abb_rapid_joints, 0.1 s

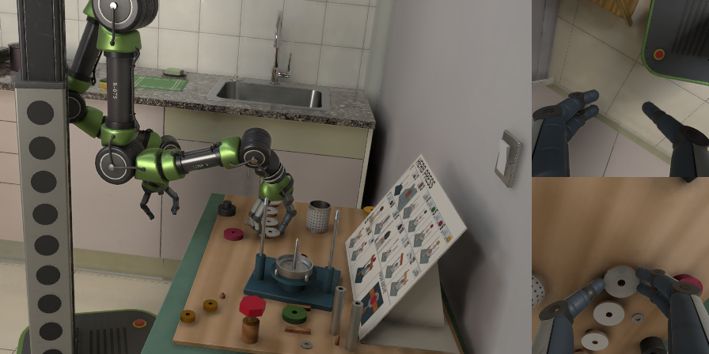R joints 26 -7 117 24 -79 144, 438 -347 848, -2 0 -100, -98 -21 2, 41, tips 0 -30 145, 12 29 146, -12 29 146. L joints 3 -29 100 0 -97 0, 232 228 641, 25 1 -97, -97 -5 -25, 59, tips 0 39 145, 12 -37 146, -12 -37 146. Torso joints 627. Base. Camera 5 -1633 1500, 28 89 -35, 96 -27 9
T_ROB_R: MoveAbsJ [25.8,-7.3,117.2,23.6,-78.5,143.8], vmax, fine, tool0;
T_ROB_R: g_MoveTo 41.4;
T_ROB_R: Set_thumb [0.0,-29.6,145.1];
T_ROB_R: Set_index [11.5,28.7,146.3];
T_ROB_R: Set_middle [-11.5,29.1,146.5];
T_ROB_L: MoveAbsJ [2.6,-28.6,99.6,-0.1,-96.7,0.2], vmax, fine, tool0;
T_ROB_L: g_MoveTo 59.5;
T_ROB_L: Set_thumb [0.0,39.2,145.2];
T_ROB_L: Set_index [11.5,-37.4,146.5];
T_ROB_L: Set_middle [-11.5,-37.4,146.5];
Set_torso [627.0];
Set_base [0.0,0.0,0.0];

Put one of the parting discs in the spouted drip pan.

T_ROB_R: g_MoveTo 25.6;
T_ROB_R: Set_thumb [0.0,-21.4,143.3];
T_ROB_R: Set_index [11.5,21.7,145.3];
T_ROB_R: Set_middle [-11.5,22.1,145.5];
T_ROB_L: g_MoveTo 59.6;
T_ROB_L: Set_thumb [0.0,39.4,145.2];
T_ROB_L: Set_index [11.5,-37.8,146.5];
T_ROB_L: Set_middle [-11.5,-37.8,146.5];
Set_base [-0.1,-0.1,0.0];
